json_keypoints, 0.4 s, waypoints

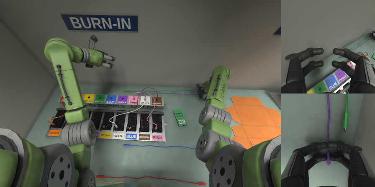R 594 -451 -3, 7 0 -100, 100 -2 7, 0, tips 18 -7 130, 18 6 131, -18 10 129, -18 -10 129. L 603 183 312, 64 -42 -64, -55 -84 0, 21, tips 18 18 131, 18 -18 130, -18 -18 130, -18 18 130. Base. Camera 106 1 712, 57 1 -82, 2 -100 0
{"right": {"points": [585.0, -451.0, 117.0, 583.7, -450.9, -3.4, 603.6, -451.3, -1.9], "thumb": [17.9, -6.9, 130.0], "index": [18.4, 5.5, 131.0], "middle": [-18.4, 10.3, 129.0], "ring": [-18.4, -9.6, 129.2]}, "left": {"points": [525.4, 233.3, 388.7, 591.7, 166.2, 311.9, 613.8, 200.1, 312.0], "thumb": [18.2, 18.4, 130.5], "index": [18.4, -18.1, 130.1], "middle": [-18.4, -18.5, 130.3], "ring": [-18.4, 17.9, 130.3]}, "base": [0.0, 0.0, 0.000]}

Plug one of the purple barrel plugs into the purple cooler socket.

{"right": {"points": [584.3, -450.7, 137.0, 583.7, -450.9, 16.6, 603.6, -451.4, 18.1], "thumb": [18.1, 11.2, 115.8], "index": [18.4, -22.5, 105.6], "middle": [-18.4, -14.9, 109.5], "ring": [-18.4, 16.2, 109.1]}, "left": {"points": [524.3, 233.4, 387.5, 591.1, 165.8, 311.4, 613.3, 199.8, 311.5], "thumb": [18.4, 18.6, 130.6], "index": [18.4, -18.5, 130.2], "middle": [-18.4, -18.4, 130.2], "ring": [-18.4, 18.1, 130.1]}, "base": [0.1, 0.0, 0.000]}
